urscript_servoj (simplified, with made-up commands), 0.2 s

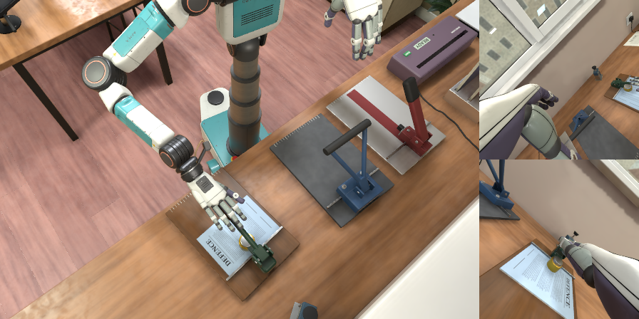R joints 8 66 -20 105 53 -30 12, 528 -357 935, 31 7 -95, 91 27 32, 26, tips 55 104 74, 27 141 92, 4 149 97, -18 142 92, -40 120 81. L joints 120 22 -72 100 -95 106 -104, 450 -2 1369, 0 0 -100, -100 0 0, 93, tips 15 10 122, 21 -103 119, 4 -105 123, -13 -106 119, -28 -102 98. Torso joints 470. Camera 879 -478 1939, -42 21 -88, 46 89 0
right: servoj([0.1476, 1.1588, -0.3482, 1.8331, 0.9323, -0.5164, 0.2050])
right: rq_move(183)
right: set_thumb([0.055, 0.104, 0.074])
right: set_index([0.027, 0.141, 0.092])
right: set_middle([0.004, 0.149, 0.097])
right: set_ring([-0.018, 0.142, 0.092])
right: set_little([-0.040, 0.120, 0.081])
left: servoj([2.0989, 0.3879, -1.2578, 1.7513, -1.6639, 1.8465, -1.8120])
left: rq_move(0)
left: set_thumb([0.015, 0.010, 0.122])
left: set_index([0.021, -0.103, 0.119])
left: set_middle([0.004, -0.105, 0.123])
left: set_ring([-0.013, -0.106, 0.119])
left: set_little([-0.028, -0.102, 0.098])
set_torso([0.470])

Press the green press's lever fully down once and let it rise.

right: servoj([0.0820, 1.1340, -0.3710, 1.7816, 0.9212, -0.4283, 0.1788])
right: set_thumb([0.056, 0.104, 0.074])
right: set_index([0.027, 0.140, 0.092])
left: servoj([2.1016, 0.3753, -1.2608, 1.7366, -1.6660, 1.8471, -1.8155])
set_torso([0.469])
